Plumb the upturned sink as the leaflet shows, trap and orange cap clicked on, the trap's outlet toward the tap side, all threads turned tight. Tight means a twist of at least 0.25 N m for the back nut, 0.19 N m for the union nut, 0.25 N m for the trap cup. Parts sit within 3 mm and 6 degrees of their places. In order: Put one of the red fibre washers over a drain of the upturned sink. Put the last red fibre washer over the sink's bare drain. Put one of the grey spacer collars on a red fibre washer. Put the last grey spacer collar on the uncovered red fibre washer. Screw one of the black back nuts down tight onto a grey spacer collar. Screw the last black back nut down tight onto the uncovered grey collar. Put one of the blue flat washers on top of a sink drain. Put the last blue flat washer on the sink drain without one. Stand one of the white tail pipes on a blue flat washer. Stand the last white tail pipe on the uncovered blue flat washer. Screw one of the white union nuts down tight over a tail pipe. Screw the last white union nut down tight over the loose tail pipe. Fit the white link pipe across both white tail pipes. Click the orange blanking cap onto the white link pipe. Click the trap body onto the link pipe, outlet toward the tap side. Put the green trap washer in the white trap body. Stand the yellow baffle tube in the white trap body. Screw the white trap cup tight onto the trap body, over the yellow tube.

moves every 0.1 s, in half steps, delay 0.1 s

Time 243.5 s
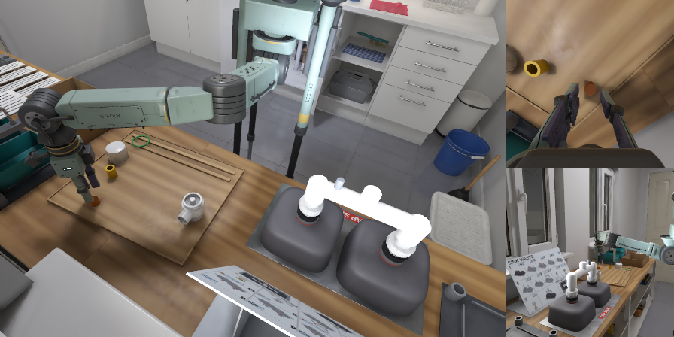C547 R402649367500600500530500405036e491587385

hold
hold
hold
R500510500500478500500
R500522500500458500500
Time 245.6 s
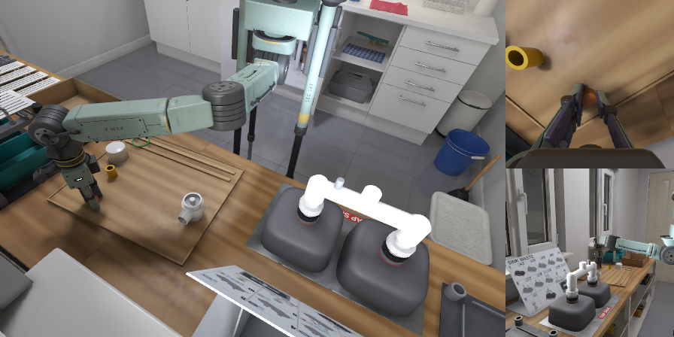C547 R402658367500600500549500413022e491590385

R535432496502492501500
R560422494503490500500
R584422487501488498500
R598428486501488498500
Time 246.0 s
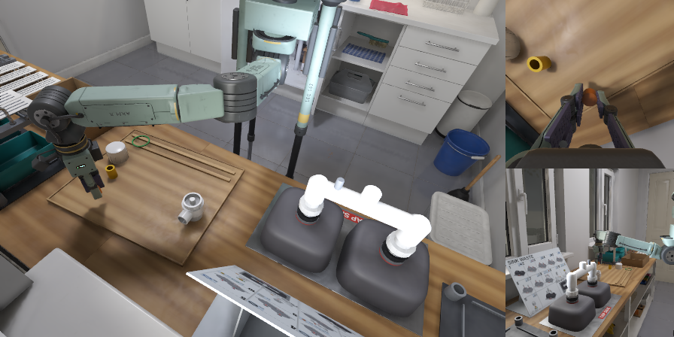C547 R412643366499600500554500416022e503580383

R611434484501488498500
R611442484501488498500
R614446484501488498500
R616450483501488498500e604498504
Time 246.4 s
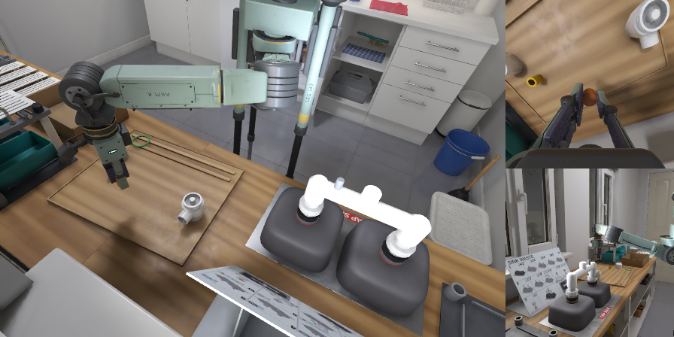C547 R432631363499600499561500421022e520573383

R619450483501488498500e603506509
R618454482501488498500
R618454482501488498500
R619454483501488498500
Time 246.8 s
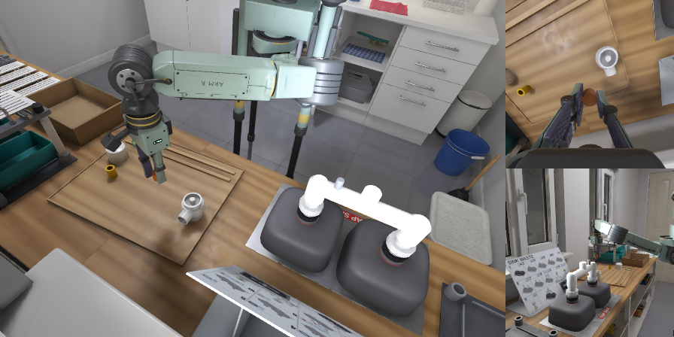C547 R456620359499600499567500426022e542571386

R618456482501488498500
R618456482501488498500
R619454483501488498500
R619456483501488498500
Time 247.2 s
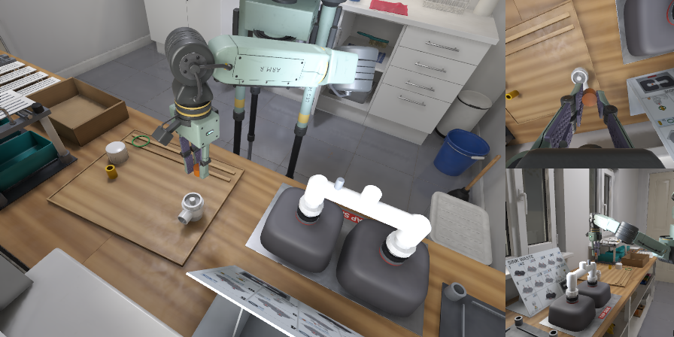C547 R481610356500600499574500432022e561568394

R618458482501488498500
R619458480500488500500
R621458482500488500500
R618462482501488498500e544486548
